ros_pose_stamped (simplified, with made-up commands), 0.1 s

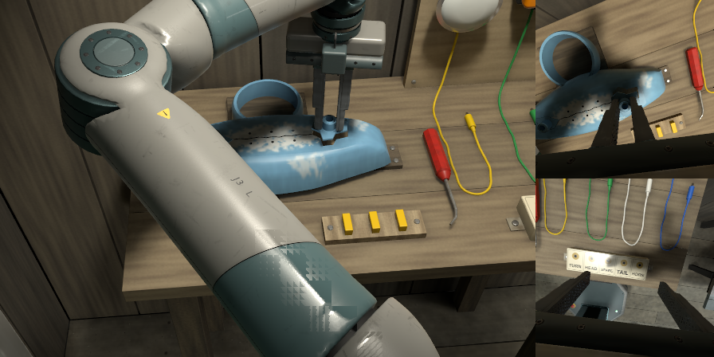R 486 -192 152, 0 0 -100, 0 -100 0, 128. L 632 250 104, -1 0 -100, -19 -98 0, 20. Camera -53 378 770, 65 -3 -76, -7 -100 -2
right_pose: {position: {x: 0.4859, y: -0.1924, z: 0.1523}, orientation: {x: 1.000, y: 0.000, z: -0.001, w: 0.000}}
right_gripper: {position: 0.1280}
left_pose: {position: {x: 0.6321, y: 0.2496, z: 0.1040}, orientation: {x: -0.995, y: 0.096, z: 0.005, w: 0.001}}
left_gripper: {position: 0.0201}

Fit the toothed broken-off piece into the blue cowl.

right_pose: {position: {x: 0.4857, y: -0.1923, z: 0.1524}, orientation: {x: 1.000, y: 0.000, z: -0.001, w: 0.000}}
left_pose: {position: {x: 0.6365, y: 0.2471, z: 0.1041}, orientation: {x: -0.995, y: 0.101, z: 0.001, w: 0.000}}
left_gripper: {position: 0.0000}
